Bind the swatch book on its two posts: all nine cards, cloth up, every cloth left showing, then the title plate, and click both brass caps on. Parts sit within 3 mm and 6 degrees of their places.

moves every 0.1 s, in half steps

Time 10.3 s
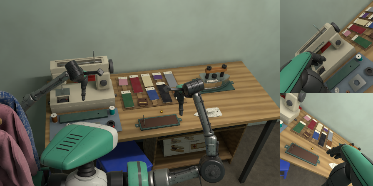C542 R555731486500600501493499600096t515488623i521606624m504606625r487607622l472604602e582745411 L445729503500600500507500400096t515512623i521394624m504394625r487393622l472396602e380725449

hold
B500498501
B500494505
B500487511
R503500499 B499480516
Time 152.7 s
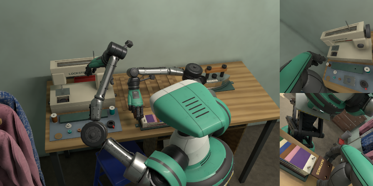C542 R509779516497600497521498402051t515514625i524580626m506580625r490543556l478541551e581742556 L467708502500600500579500439096t515512623i521394624m504394625r487393622l472396602e467715425

R500500500
hold
hold
R511500497
R524504499502498501500
R539506498
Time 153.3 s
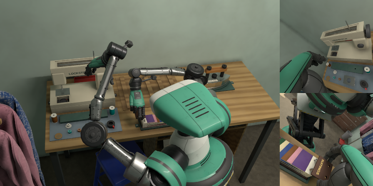C542 R512780516497600498522499402051t515514625i524580626m506580625r490543556l478541551e583743556 L467709502500600500579500439096t515512623i521394624m504394625r487393622l472396602e467715425

R546508498
R543506499501500498500
R532504498
R515506498
R506508499
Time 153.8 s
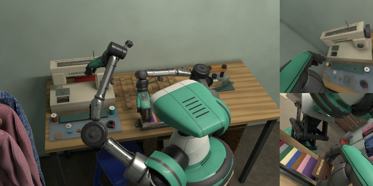C542 R520782516497600499522499402051t515514625i524580626m506580625r490543556l478541551e592744557 L467708502500600500579500439096t515512623i521394624m504394625r487393622l472396602e467715425

R502508501
R500508500
R500508500
R501508498502498501500e500494500
R500508500
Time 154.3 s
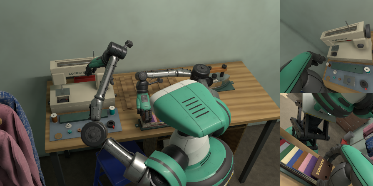C542 R520784516497600499523500403051t516514625i524580626m506580625r490543556l478541551e592744557 L467709503500600500579500439096t515512623i521394624m504394625r487393622l472396602e467715425

R500506500
Rt500516498i498491499m501492499
hold
hold
R500506500500502500500
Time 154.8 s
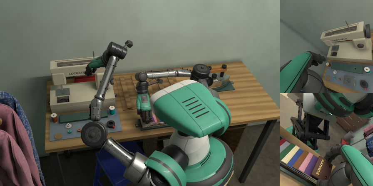C542 R520785516497600499523500403051t516514625i523580625m507580625r490543556l478541551e592744557 L467708502500600500579500439096t515512623i521394624m504394625r487393622l472396602e467715425

R500512500t500512499i500493500m500494499
R501510498t500504500i500498500m500498500
R501504498t500499500i500501500m500501500
Rt500499500i500502500
R500500500t500499500i500502500m500502500
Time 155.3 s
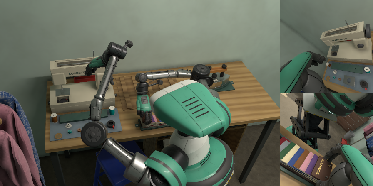C542 R520787516497600499522500402055t515511625i523582626m507581626r490543556l478541551e592745557 L467708502500600500579500439096t515512623i521394624m504394625r487393622l472396602e467715425

Rt500498500i500502500m500502500
Rt500495500i500505500m500506500r500499501l500499501
Rt500495500r500497503l501498503
Rm499504500r500498506l501498505
R501498498
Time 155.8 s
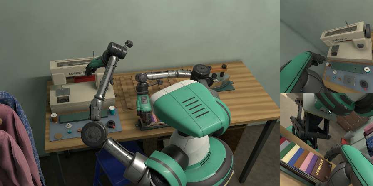C542 R520787516497600499522500402065t515506625i523587626m507587626r490540561l479539555e592745557 L467708502500600500579500439096t515512623i521394624m504394625r487393622l472396602e467715425

R501490498r500500503
R502478501r500500502l500500502
R508462510500502500500r500500502
R518454521501504498500t500501500i501499500m500497500r500500504l500500503
R538462540501508498500t500507500i501493500m500492500
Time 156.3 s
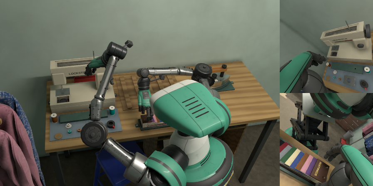C542 R522780518498600500521500402066t515506625i523586626m506587626r490540564l479539558e594743557 L467709502500600500579500439096t515512623i521394624m504394625r487393622l472396602e467715425

R559476560499514497500t500511500i500490500m500488500
R572500573499516497500t500510500i500489500m500488500e589498489
R574522574501516498500t500510500i500488500m500487500e588500484
R563540565501514498500t500510500m500494500
R550548552502512497500t499510500i500493500m500494500
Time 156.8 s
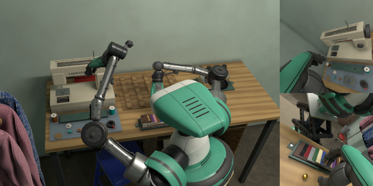C542 R540783536499600500506500400031t515523625i524569626m506569626r490540566l479539559e615743554 L467709502500600500579500439096t515512623i521394624m504394625r487393622l472396602e467715425

R534540536t500502499i500496499m500497499r500500499
R521526520501504498500t500506498i499494498m500493498r500500498l500500499
R509512508t500502500i500498500m500499500r499500500l501500500
R503504502t500507499i500497500m500498500r500500499
R500500500t501510498i500496499m500497499r500500497l500501498
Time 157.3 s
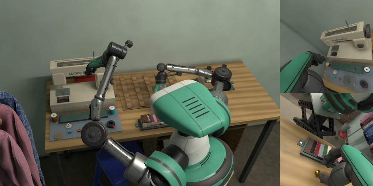C542 R544789540500600500504500400018t515530624i524563625m506564625r490540565l479539559e620744552 L467708502500600500579500439096t515512623i521394624m504394625r487393622l472396602e467715425

Rt500499500i500502500m500501500r500500501l500500501
R500500500
R501510498r500500502
R501520498
R501528498
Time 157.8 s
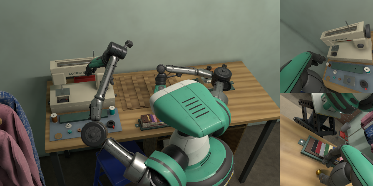C542 R544791540500600500504500400022t515528624i524566625m506565625r490540566l479539560e620745552 L467708502500600500579500439096t515512623i521394624m504394625r487393622l472396602e467715425

R503532499
R503528499
R501520498
R500510500
R500506500
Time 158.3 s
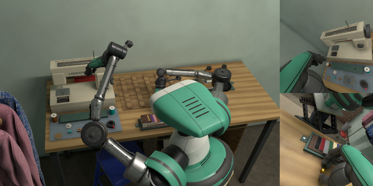C542 R544797540500600500504500400022t515528624i524566625m506566625r490540566l479539560e620746552 L467708502500600500579500439096t515512623i521394624m504394625r487393622l472396602e467715425

hold
hold
Rt500502500i500498500m500498500
Rt500504500i500496500m500496500
R500500500i500496500m500496500
Rt500503500i500496500m500496500
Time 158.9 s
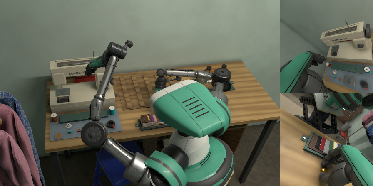C542 R544797540500600500504500400016t515531624i524563625m506562625r490540566l479539560e620746552 L467708502500600500579500439096t515512623i521394624m504394625r487393622l472396602e467715425

Rt500503500i500496500m500496500
Rt500503500i500496500m500496500
Rt500503500i500495500m500495500
Rt500501500i500495500m500498500
Rt500498500i500495500m500501500
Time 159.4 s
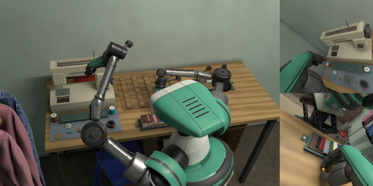C542 R544797540500600500504500400008t515533624i524556626m506558626r490540566l479539560e620746552 L467708502500600500579500439096t515512623i521394624m504394625r487393622l472396602e467715425

Ri500495500
Rt500504499i499499499m500498499l500500499
Rt500507499m500496499r500500498l500500498
Rr500500497l500500497
Rr500500497
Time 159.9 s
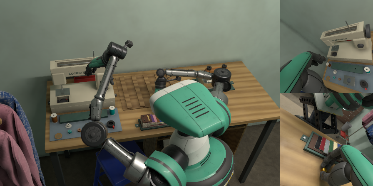C542 R544797540500600500504500400007t515534624i523555625m506557625r490540564l479539558e620746552 L467709502500600500579500439096t515512623i521394624m504394625r487393622l472396602e467715425

Rt500504499i500498500r500500497l501501498
Rr500501498
Rl500501498
R501498498
R499488497
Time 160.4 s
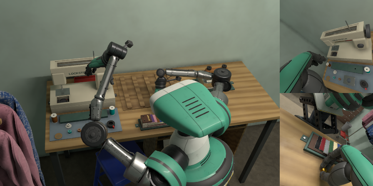C542 R544797540500600500504500400007t515534624i524555626m506557626r490541561l478540555e620746552 L467709502500600500579500439096t515512623i521394624m504394625r487393622l472396602e467715425

R498472496
R491446492
R484424483
R467418466
R452430449t500505499r500500499e448482515
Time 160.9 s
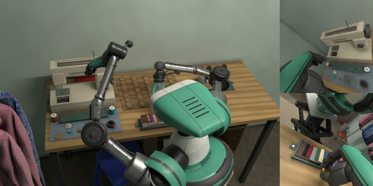C542 R539781535500600501504501400007t515534624i524555626m506557626r490541561l478540555e617744553 L467708502500600500579500439096t515512623i521394624m504394625r487393622l472396602e467715425

R449456445e447482514
R453480450m500496498r500501498
R457496452l500500499
R455496451
R445498440t501506498
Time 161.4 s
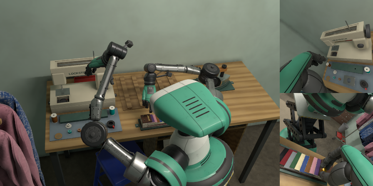C542 R528777523500600501504501400007t515534625i524555626m507557625r490542559l478540554e604742556 L467709503500600500579500439096t515512623i521394624m504394625r487393622l472396602e467715425

R438498433
R448500444
R467500466e461494499
R486500484
hold
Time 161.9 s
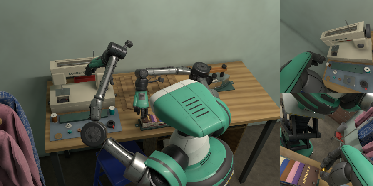C542 R517777511500600501504501400007t516534624i524555626m507557625r490542559l478540554e591741557 L467709502500600500579500439096t515512623i521394624m504394625r487393622l472396602e467715425

hold
hold
R503506499
R507512500497500501500t499505499
R509514501
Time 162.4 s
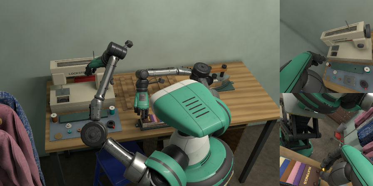C542 R517779511500600499504499400007t516534624i524555626m507557625r490542559l478540554e592742557 L467709502500600500579500439096t515512623i521394624m504394625r487393622l472396602e467715425

R507512500497500501500
R506510499
R503508499
R500508500
R500508500
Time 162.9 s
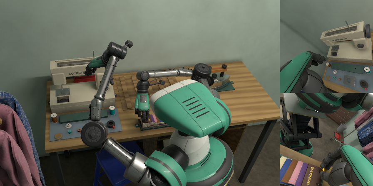C542 R518781511500600498504498400007t516534625i524555626m507557625r490542559l478540554e593743557 L467708502500600500579500439096t515512623i521394624m504394625r487393622l472396602e467715425

R501508498
R501506498
R500504500
R500506500
hold
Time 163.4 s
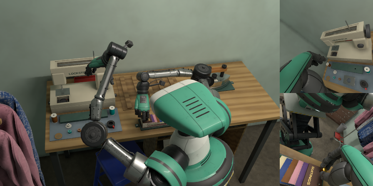C542 R518782511500600498504498400007t515534625i524555626m507557625r490542559l478540554e593743557 L467708502500600500579500439096t515512623i521394624m504394625r487393622l472396602e467715425

hold
hold
R501504503
hold
hold
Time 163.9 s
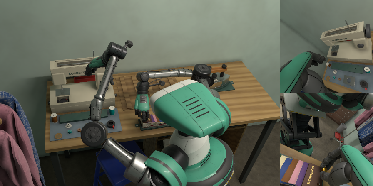C542 R518782511500600498504498400007t515534625i524555626m507557625r490542559l478540554e593744557 L467708502500600500579500439096t515512623i521394624m504394625r487393622l472396602e467715425

R499502502
R498502499
R499502497
R502504497
R504502498
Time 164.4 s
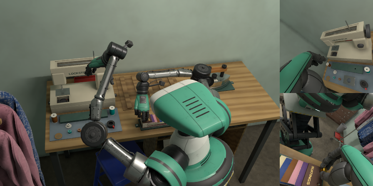C542 R518782511500600499504499400007t515534625i524554626m507557625r490542559l478540554e593744557 L467708502500600500579500439096t515512623i521394624m504394625r487393622l472396602e467715425

R506502499
R504502500
R503502502
R502502504
R500502504
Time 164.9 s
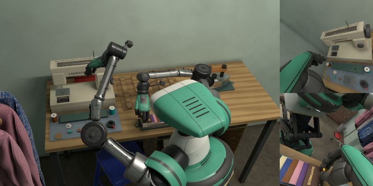C542 R518782511500600498504498400007t515534625i524554626m507557625r490542559l478540554e593744557 L467708502500600500579500439096t515512623i521394624m504394625r487393622l472396602e467715425

hold
R500504500
hold
R499500497
hold
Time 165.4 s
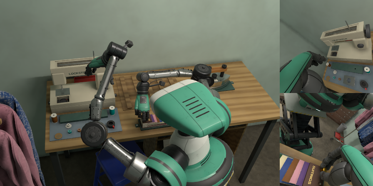C542 R518783511500600499504499400007t515534625i524554626m507557625r490542559l478540554e593744557 L467708503500600500579500439096t515512623i521394624m504394625r487393622l472396602e467715425

hold
hold
R501500498t500503499i500499500m500498500
Rt499500500i500501500m500499500
Rt500499500m500501500
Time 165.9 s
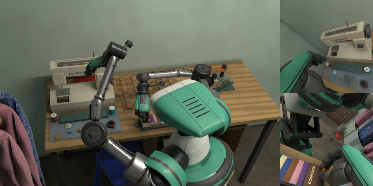C542 R518783511500600499504499400008t515533625i524555626m507557626r490542559l478540554e593744557 L467708502500600500579500439096t515512623i521394624m504394625r487393622l472396602e467715425

R500498500t500498500i500502500m500502499
R500494500t500498500i500503500m500503500
R500488500t500497500i500503500m500503500
R502484501503500499500i500504500m500503500r500500501l500500501
R502482504t500506500i500496500m500497500r500498507l501499506
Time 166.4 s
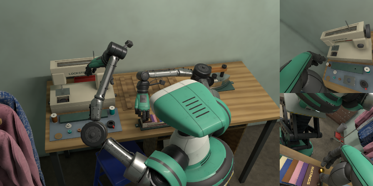C542 R518781511500600500504499400016t515530625i524559626m507561625r490542560l478540555e593743557 L467708502500600500579500439096t515512623i521394624m504394625r487393622l472396602e467715425

R502486504503500499500t500508500m500495500
R501492503i500494500
R500498500t500507500i500495500m499494500
Rt500506500m499495500
R500502500t500505499m500495500
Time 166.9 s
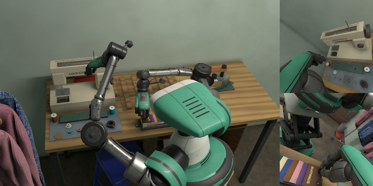C542 R518779512500600500504500400000t515540625i524552626m506553626r490540566l479539560e593743557 L467709502500600500579500439096t515512623i521394624m504394625r487393622l472396602e467715425

R500504500t500507498i499496499m500498499r500500499l500500499
R501506498t501511496i498494498m500496498r500501498l500500498
R501506498t501511496r500500497l501500497
R500508500t501504499i499498499m500499499r500500497
R500510500t501503499i500498499r500500497l500500497e504496500
